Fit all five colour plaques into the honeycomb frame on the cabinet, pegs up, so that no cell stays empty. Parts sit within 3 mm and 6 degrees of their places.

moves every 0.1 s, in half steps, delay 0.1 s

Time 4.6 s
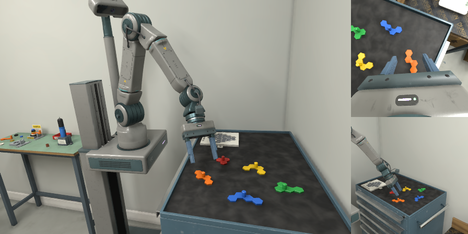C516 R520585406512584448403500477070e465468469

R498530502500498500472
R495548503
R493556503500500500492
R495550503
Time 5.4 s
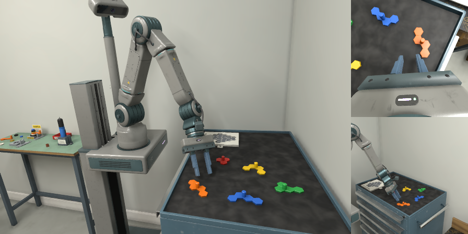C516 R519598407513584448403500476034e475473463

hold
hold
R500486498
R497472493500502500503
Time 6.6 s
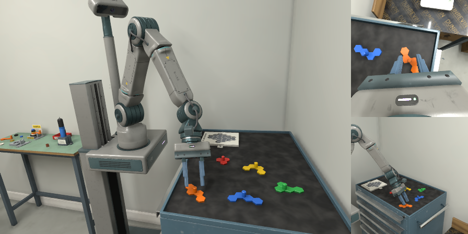C516 R509596386499584446400500502034e473475456

R500516502500500500500
hold
hold
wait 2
R500498500500500500466
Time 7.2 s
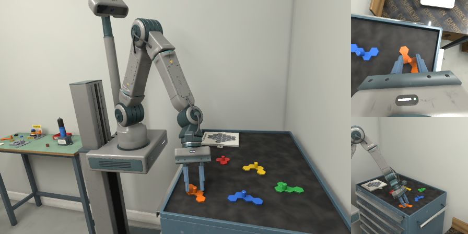C516 R509599386499584446400500502034e476477454

hold
R500500500
hold
R500498500
R500486500
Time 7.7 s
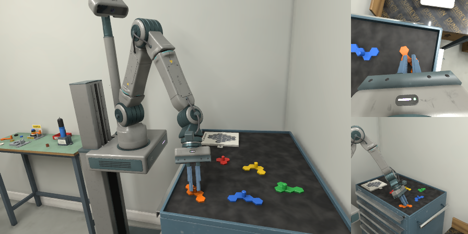C516 R509599386499584446400500502011e476476454

R502470502
R510450520500496500500
R522440545500490500500
R535454574500478500500
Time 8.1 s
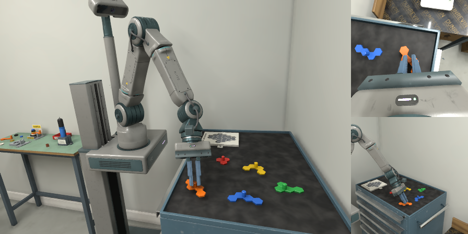C516 R510593388500584446400500501011e472474457

R546476592500464500500
R551492597500452500500
R549498595502446500500
R546502592502444500500
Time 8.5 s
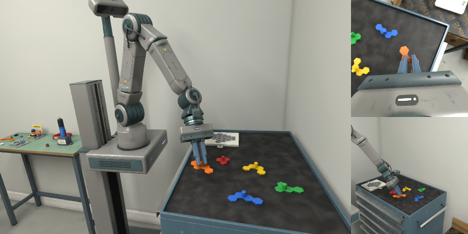C516 R518586406513584447403500476011e465468469

R546502592500442500500
R547502594500442500500
R547500594502444500500
R548500593502444500500
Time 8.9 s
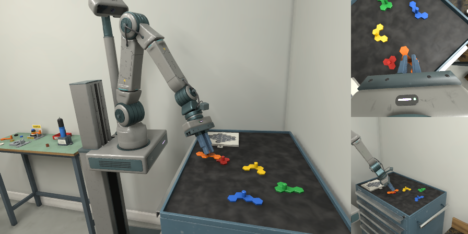C516 R528586426533584457421499439011e461466475

R546500592500444498500
R545500594500444498500
R545500594502442500500
R547498594502442500500
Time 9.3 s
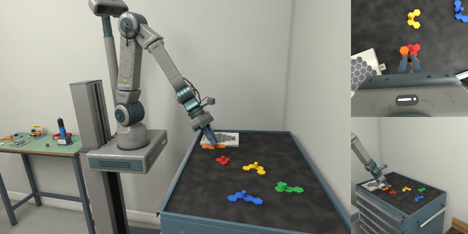C516 R537586446547584474452500412011e460466478

R547498594500444498500
R547498596500446498500
R548500599502448498500
R547510596502458500500
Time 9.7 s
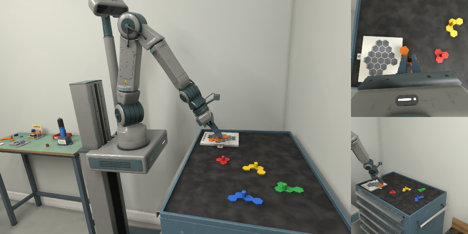C516 R545586467554584495491499400011e461467473

R541522583500472500500
R528528554500486500500
R512528523
R502518502
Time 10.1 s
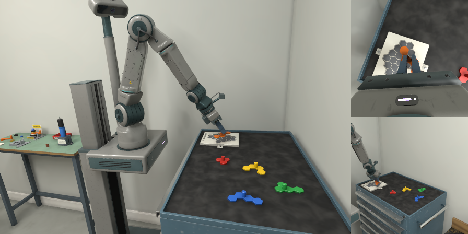C516 R553590484553585507514500401011e471470470

hold
hold
hold
R502508498
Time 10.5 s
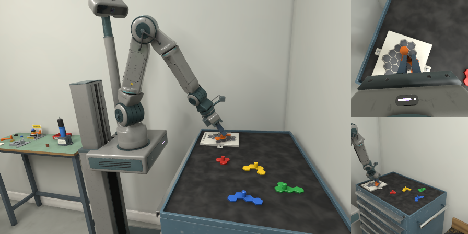C516 R553593485553584508514500401011e473471467

R506516499
R506518501e521512488
R502516500e516510491
R500512500
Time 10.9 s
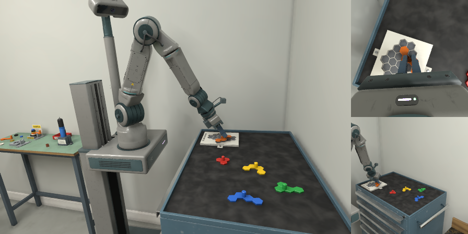C516 R554595485553584508514500401011e476473465

R500510500
R500508500
hold
R498502500
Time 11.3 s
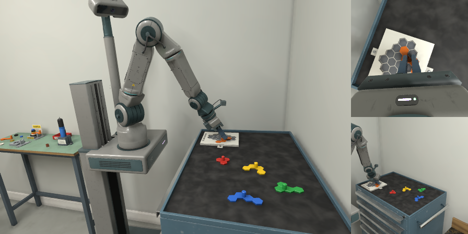C516 R554598485553584508514500401011e478474463

hold
hold
R500502500500500500510
R500502500500500500507
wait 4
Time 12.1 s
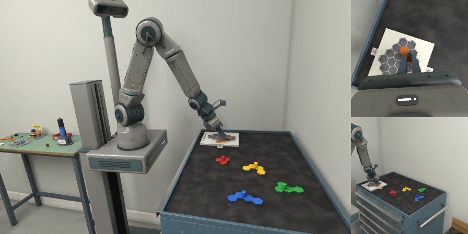C516 R554598485553584507514500401011e478474463

hold
hold
R500494500
R500482500
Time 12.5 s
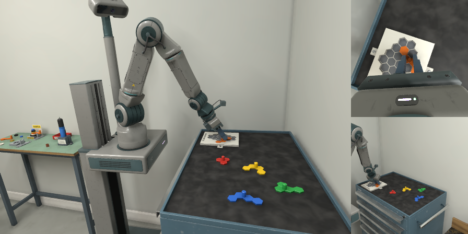C516 R554598485553584507514500401018e478474463

R502466490500500500503
R505448472
R511450443500502500504
R517468412500504498500
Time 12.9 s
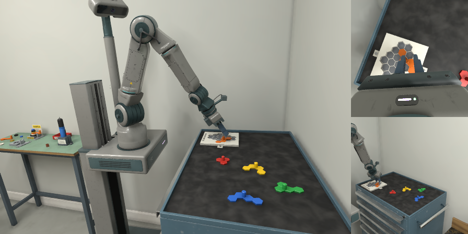C516 R555589481553584507514500401025e472471468

R523488390500506498505
R525498381500506498500
R524502384500506498506
R524502384500508498500
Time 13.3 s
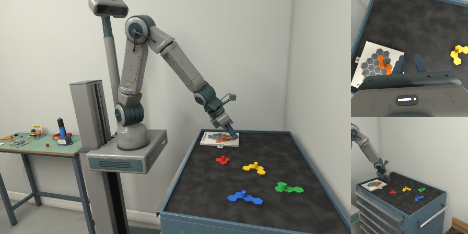C516 R560587458555584505510500400036e470472462

R524502382500508498505e518520461
R522504382498508498500e521522463
R523510388498506498500e520528457
R520520396500504498500e520536449
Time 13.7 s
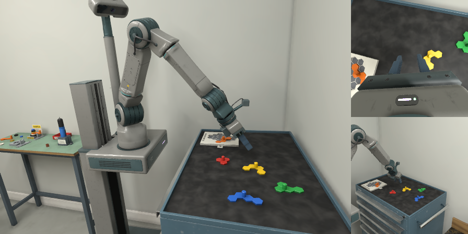C516 R566588434556583502504500400041e473476452

R515530419500504498495e518536448
R509538455
R505538485
R501532496
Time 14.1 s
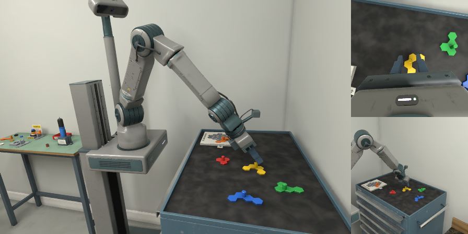C516 R569594419557582502502501400036e478483442

R500520498
R500508502
R500502502500500500497
R500500502500500500497
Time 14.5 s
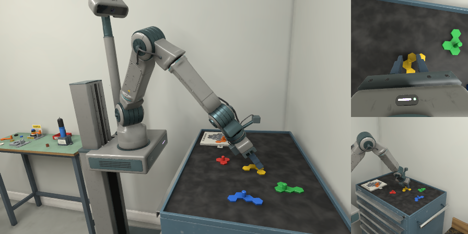C516 R570598419557582502502500400036e478486438

R500500500500500500497
hold
hold
R500498500500500500467
hold
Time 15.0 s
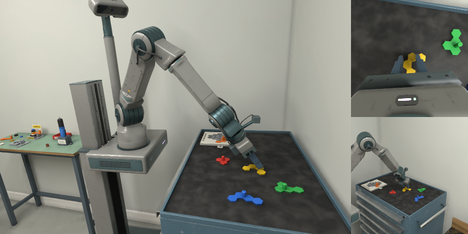C516 R570598419557582502502500400033e478486438

hold
hold
R500494500
R500480500
R500458512500502500500
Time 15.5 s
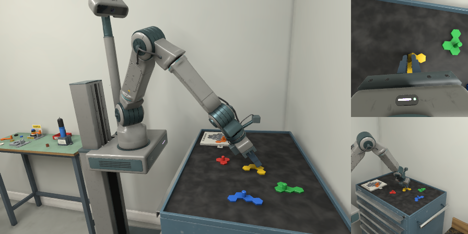C516 R570598419557582502502500400011e478486439

R498438530500508500500
R499440549498518500500
R501464561498528502500
R499484567500536502500
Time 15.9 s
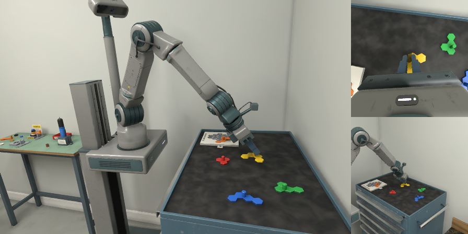C516 R569587425557582498496500400011e477478451

R499494559500534500500
R497496546500528500500
R499500536500524500500
R499500536500522500500
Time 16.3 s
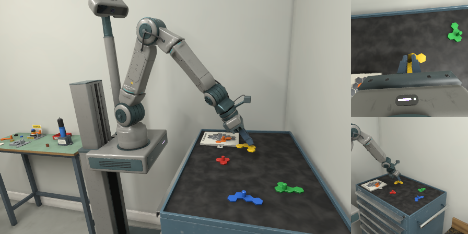C516 R569585437555582485473500404011e480473469

R499502538500522500500
R499500536500522500500
R499500536498522502500
R499500536498522502500
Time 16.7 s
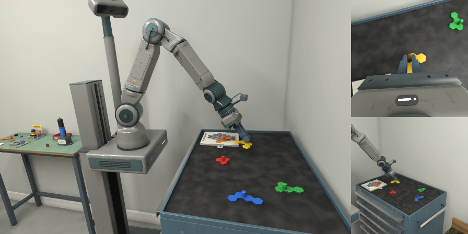C516 R568585445552582476457501410011e483473486

R501500539498522500500
R499500536500522500500
R500500541500524500500e514534610
R500500551498530500500e511552634
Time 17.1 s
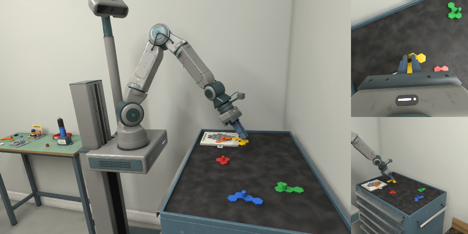C516 R568585453546583468443500418011e487477507

R499498559498534500500
R499498571500540500500
R498498583500548500500
R499502591498550500500
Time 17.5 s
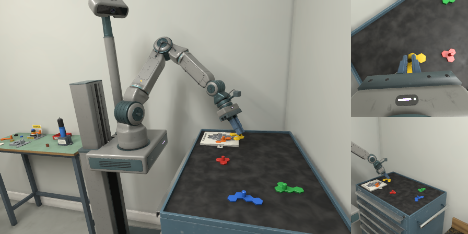C516 R567585465537583458425500434011e487491537

R499510593498542500500
R498518573500526500500
R498524542502512500500
R499522518502504500500
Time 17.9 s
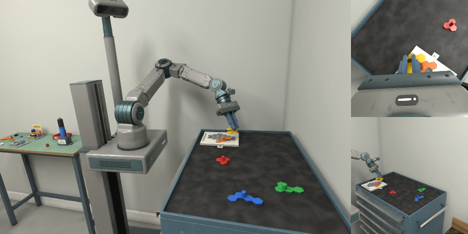C516 R566587483523582448409500459011e483515563

R499512506
hold
hold
R500500498
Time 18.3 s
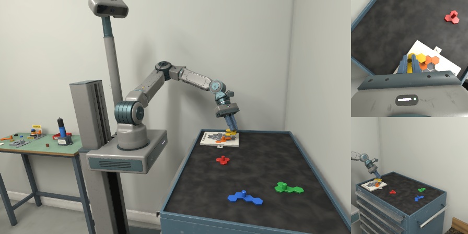C516 R566589486522582448408500460011e483517564

R500508498
R498520500
R498530500e506504499
R500532500
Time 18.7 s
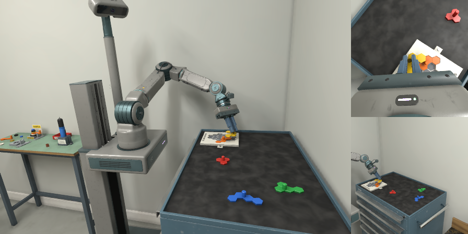C516 R566592486522582448408500460011e483518564

R500526500
R500518500
R500510500
R500506498
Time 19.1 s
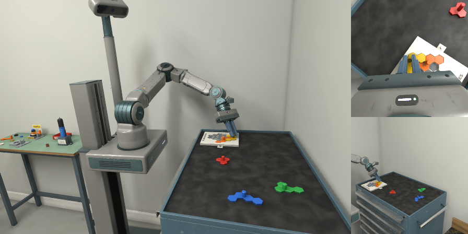C516 R566597486522582448408500460011e485520564

R500504500
hold
hold
R500502500500500500510
R500502500500500500507
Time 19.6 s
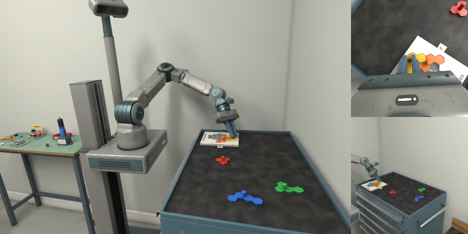C516 R566598486522583448408500460012e485520564

hold
hold
R500492498
R500480500
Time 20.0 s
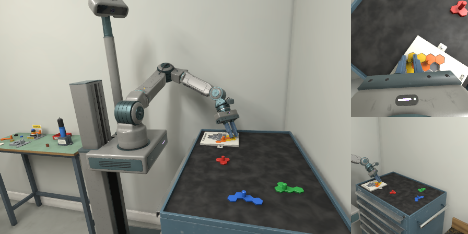C516 R566598486522583448408500460018e485520564

R496464489
R492448468
R486450436500502500505
R479470406500504500500
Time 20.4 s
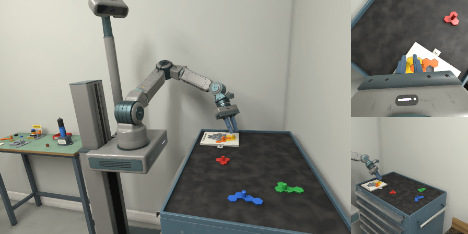C516 R565589482522583448408500460018e484516562

R475488387500506500500
R474496381500508500503
R472500381500510500506e550466428
R472502381500510500500e549470422
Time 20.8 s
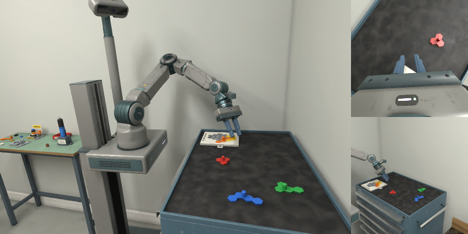C516 R560587458520583447406500465029e492508551

R472502381500510500503e548474418
R472500381500510500500e547478413
R474500381500510500503e545480411
R473500383500510500500e542484406
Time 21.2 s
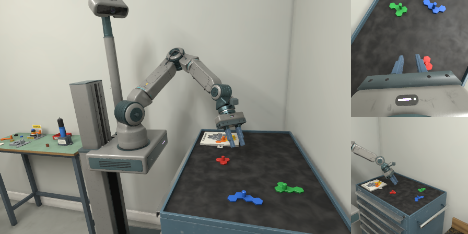C516 R555587432516583446404500472035e503502534

R473502383500510500503e538490405
R474500381500510500500e533494402
R472500381500510500504
R471500383500510500500
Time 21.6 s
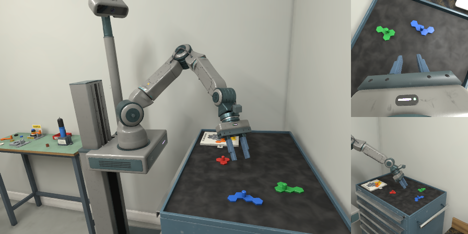C516 R550587407511583445402500479042e512500514

R473506387500508500500
R476516392500506500500
R480528413500504500494
R488540447
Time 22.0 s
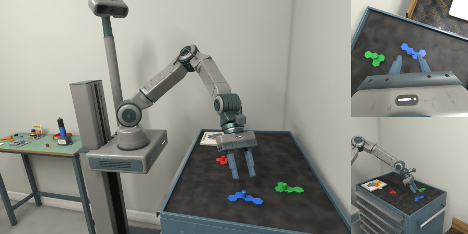C516 R546590383508583445401500485040e518502493

R494542478
R499532494
R500520500
hold
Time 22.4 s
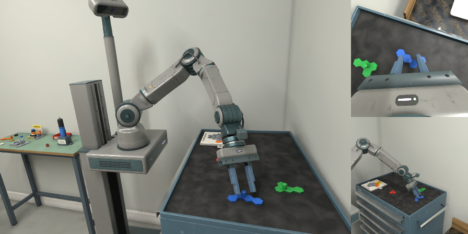C516 R545597378508583445401500485036e520505484

R500502502500500498497
R500500500500500498497
R498500500500500500500
hold
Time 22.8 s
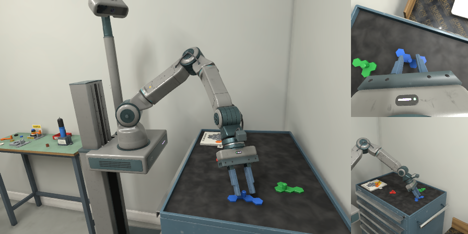C516 R545598378509583445401501485033e520505483

hold
hold
R500502500
R500504502500500500489
R500504502
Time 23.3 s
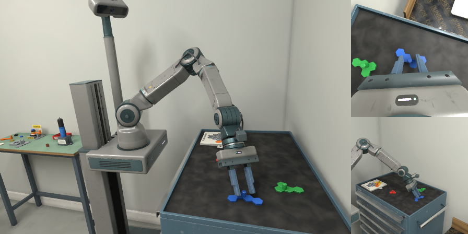C516 R545598378508583445401500485028e520505483

R500502502500500500478
hold
R500500500
hold
R500498500
R500486500
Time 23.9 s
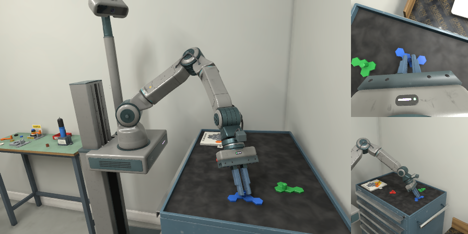C516 R544599378508583445401500485011e521505484

R500470502
R501446518
R500432541500498500500
R501446580500490500500
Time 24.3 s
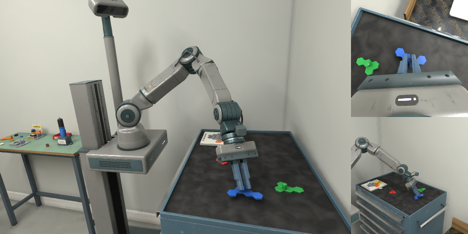C516 R544593379508583445401500485011e519503487

R501472610500484500500e450446582
R503490625500478500500e438444580
R502498627500474500500e432446570
R503502625500472502500e429450562
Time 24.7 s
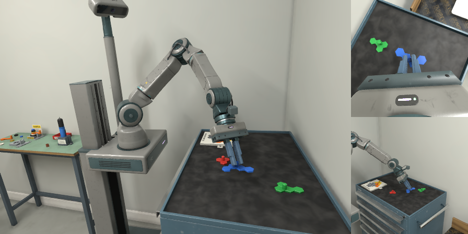C516 R544585401515583446403501474011e508492503

R505502625500470502500e426456555
R505502625502470500500
R503500625502472500500
R503500625502472500500
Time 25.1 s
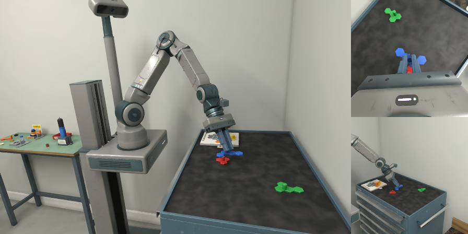C516 R544585427526583450411500454011e492482515

R504500627500470500500
R504500627500470500500
R504500627500470500500
R506500627500470500500
